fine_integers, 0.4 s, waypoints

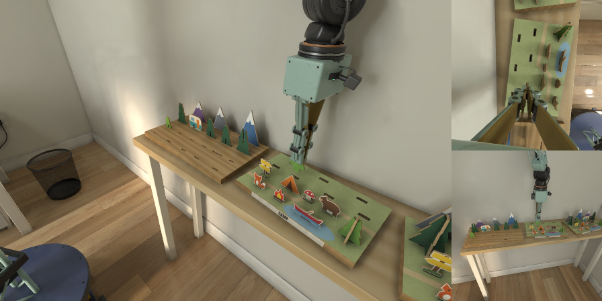R 927 293 856, 0 0 -100, -60 -80 0, 3. Camera 844 -232 1184, -18 82 -54, 98 21 0
92688,29301,85597,-29795,9869,12,305

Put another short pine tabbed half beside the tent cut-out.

92622,29183,82867,-29836,9746,-33,0
